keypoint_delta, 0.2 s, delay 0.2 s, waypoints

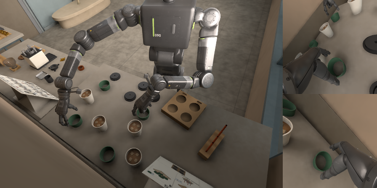R -504 769 465, 1 100 0, -29 0 -96, 96, tips 15 -9 124, 24 103 125, 6 103 125, -10 40 66, -22 39 59. L -59 770 496, 1 100 0, 88 -1 47, 96, tips 15 9 124, 24 -103 125, 6 -103 125, -10 -41 66, -21 -39 60. Base. Camera 847, -7 78 62, 100 9 0

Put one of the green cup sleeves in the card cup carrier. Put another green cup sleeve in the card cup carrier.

R503516500500501499500501499t500500500i500501499m500500500r500500500l500500500 L502516499500500500500501499t500500500i500500500m500500500r500500500l500500500 B500500500
